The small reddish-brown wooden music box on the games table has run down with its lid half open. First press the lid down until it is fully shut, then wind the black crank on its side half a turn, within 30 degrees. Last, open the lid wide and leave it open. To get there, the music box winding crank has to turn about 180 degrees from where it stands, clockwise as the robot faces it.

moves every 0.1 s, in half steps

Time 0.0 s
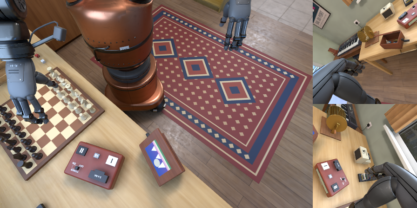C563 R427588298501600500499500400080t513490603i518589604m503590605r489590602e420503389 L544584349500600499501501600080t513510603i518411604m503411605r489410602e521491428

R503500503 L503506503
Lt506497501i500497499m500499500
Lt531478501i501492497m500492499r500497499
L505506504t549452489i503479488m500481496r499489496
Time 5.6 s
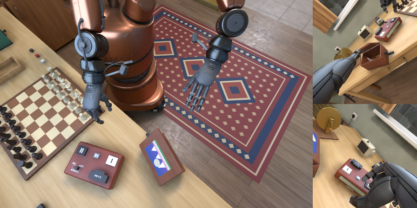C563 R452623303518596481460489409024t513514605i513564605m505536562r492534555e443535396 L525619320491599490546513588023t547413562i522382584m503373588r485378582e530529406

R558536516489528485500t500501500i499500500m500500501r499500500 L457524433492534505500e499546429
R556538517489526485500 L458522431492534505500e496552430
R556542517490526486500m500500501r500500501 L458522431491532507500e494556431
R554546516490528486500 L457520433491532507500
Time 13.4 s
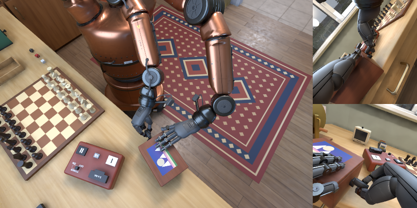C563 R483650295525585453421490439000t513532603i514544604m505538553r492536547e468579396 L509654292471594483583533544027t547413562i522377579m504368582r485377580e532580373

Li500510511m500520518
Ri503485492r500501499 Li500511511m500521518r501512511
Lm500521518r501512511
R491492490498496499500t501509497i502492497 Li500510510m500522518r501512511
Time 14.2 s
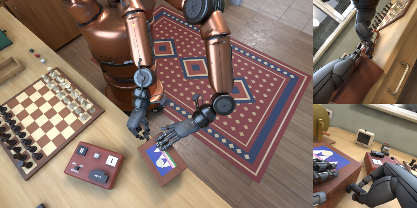C563 R480648292529584455426490433009t511520605i514546604m505538553r492535548e467576395 L509653293471594483583533545023t547413562i522381582m503372586r485380583e532580373

R511498504501500503500 L499534504m501522517r501511510
R519492507t502509498 L495534502
R518484503t502508498i500501500 L493536502i500507507r501509509
R513484499t501504499e488478487 Li500506506r501508507
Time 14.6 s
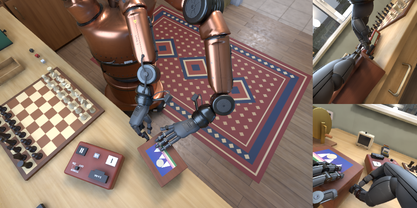C563 R483644293529584455426489433001t513529603i514548605m505538553r492535548e467575396 L508653292471594482583534545022t547413562i523382584m504374588r486382585e532580372

Rt500501500i500502500m500500502r500499502e489484489 L495538502i500505505m500519515r500507506
Rt499498501i499503500m500498503r500499504 Lr500507506
Rt499497501i499504500m500499503r500498505 Lm499518514r500506505
R503504497t499497501m500499505r500499505 Li499504504m499517514r499504504
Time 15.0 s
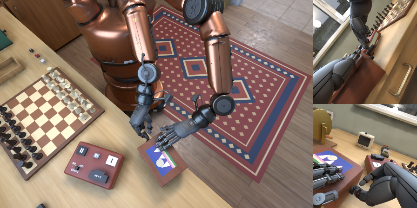C563 R483643293529585455426489433003t513527604i513551605m506536556r492534552e466573396 L508653292470594481583535544022t547413562i523382584m504374588r486382585e532580372

Ri500502501m500500505r500500504 Lm499516513r499503504
R501506496500498500500t500501500i500499500m500500506r500500503 L493522502i499503503m499515513r499503503
R498508493500494500500t501512497i502489497m500500502r500501500 L491494496i499503503m499515513
R497506492t500503499i500497499m500500502r500500501 L491474495511498489500m499514512r499501501
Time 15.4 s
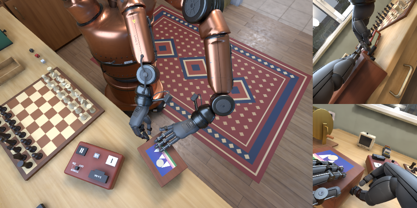C563 R483644292530585456428489432000t513531603i514547604m506536561r492534555e466573395 L507651291472595484583532545018t547413562i522384586m504379594r485384588e531578372

Rt501512496i502488496m500500499r500500499 L496468499507496494500i500498498m499513510r500499499
Rt499497502i499503502m500500501r500500501 L518476515502492501500i500496496m499507505r500495495
R503502503t500504499i500496499m500501500r500500499 L545490538499492504500i500496495m500494496
R501504503t501507497i501493497m500500497r500500498 L562510551496492505500i500497497m500487490r500497496
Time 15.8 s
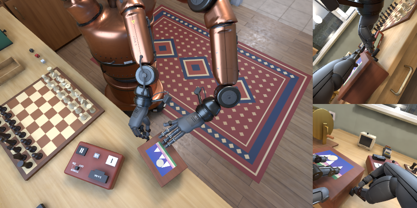C563 R483644292530585456428489431000t513534603i514545604m506537562r492534555e466573395 L513647296472594482580534549017t547413562i522381582m503384598r485379583e534571376

R500506500t500502500i500498500m499500500r500500501 L560526550495490507500m500487489
R500510500t500502500i500498500m500500497r500500498 L545544540497490507500m500492492r500499499
R501510503t500498501i500501501m500500498r500500498 L522560526495492509500
R501512503t499496501i499504501m500500502r500500501 L503560508495494507500m500497496
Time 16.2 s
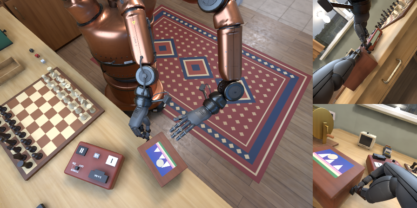C563 R483645292530584456428489431000t514533603i514545604m505537559r492534552e466574395 L520657303467592477574540553023t547412562i522379581m503373589r485378582e543576382

R500510500t499496501m500500502 L489546494
Rt498496501i499504501 L483528489
Rt498496502i499503501m500500502 L481512489
Ri500501501 L486498491
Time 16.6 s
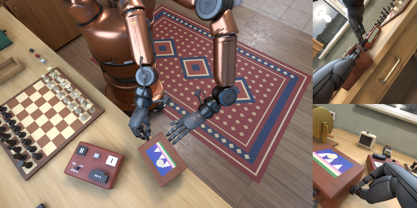C563 R482645292530584456428489431001t513529605i513549606m505536562r492534555e466574395 L516661300467591476574541554024t547412562i522379581m503372586r485378582e542582380

Rt498497501m500500501 L493488495
Rt498499500i500499500 L498480499e486476491
Rt498501500 L502476501e489472496
Ri500499499 L502474501
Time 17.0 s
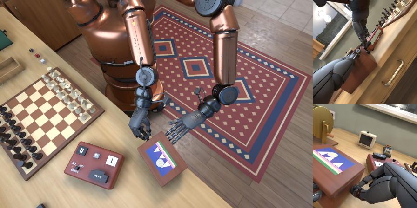C563 R482646292530585456428489431003t512527606i513549606m505536562r492534555e466575395 L516657300467591476574541554023t547412562i522379581m503373588r485378582e541578380

Rt499503499 L500472500m501498498
L500480500
Rt499504499 L500490500m501497497
Rt499504499
